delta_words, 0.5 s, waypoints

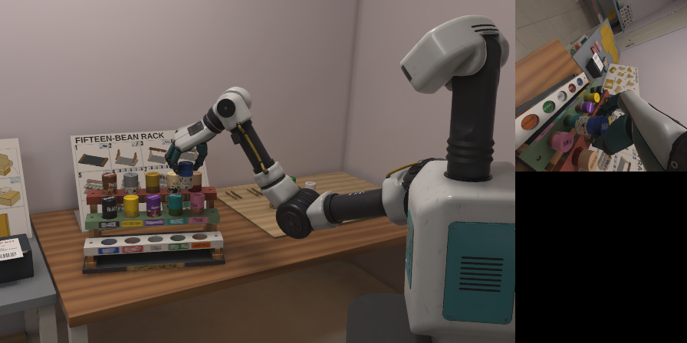R -172 361 1242, -17 88 43, -93 0 -38, 32, tips 15 23 124, 23 69 125, 6 70 125, -10 43 56, -22 42 51. Base. Camera 612, 1 28 96, 100 -4 0

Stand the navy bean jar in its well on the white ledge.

R left 169 down 29 near 78 ccw 5 close 15t501516496i499493498m500492498r500500500l500500500 B500500500
